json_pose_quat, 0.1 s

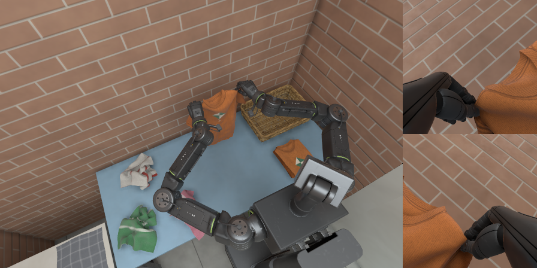R 638 -94 479, 72 16 -67, 66 14 74, 0, tips 12 34 104, 18 42 106, 4 42 105, -11 38 102, -24 40 92. L 636 123 479, 73 -15 -67, -66 14 -74, 0, tips 13 -35 105, 18 -45 106, 4 -36 103, -11 -38 102, -24 -40 92. Base. Camera -13 329 1328, 50 -16 -85, -41 -91 -7
{"right": {"position": [0.638, -0.094, 0.479], "rotation": [0.254, 0.574, 0.711, 0.316], "gripper": 0.000, "thumb": [0.012, 0.034, 0.104], "index": [0.018, 0.042, 0.106], "middle": [0.004, 0.042, 0.105], "ring": [-0.011, 0.038, 0.102], "little": [-0.024, 0.040, 0.092]}, "left": {"position": [0.636, 0.123, 0.479], "rotation": [0.255, -0.577, 0.709, -0.316], "gripper": 0.000, "thumb": [0.013, -0.035, 0.105], "index": [0.018, -0.045, 0.106], "middle": [0.004, -0.036, 0.103], "ring": [-0.011, -0.038, 0.102], "little": [-0.024, -0.040, 0.092]}, "base": [0.000, 0.000, 0.000]}

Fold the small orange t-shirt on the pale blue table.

{"right": {"thumb": [0.019, 0.072, 0.079], "index": [0.015, 0.019, 0.092], "middle": [0.004, 0.031, 0.099], "ring": [-0.011, 0.039, 0.102], "little": [-0.023, 0.040, 0.092]}, "left": {"thumb": [0.019, -0.076, 0.078], "index": [0.015, -0.018, 0.093], "middle": [0.004, -0.029, 0.099], "ring": [-0.011, -0.039, 0.102]}}
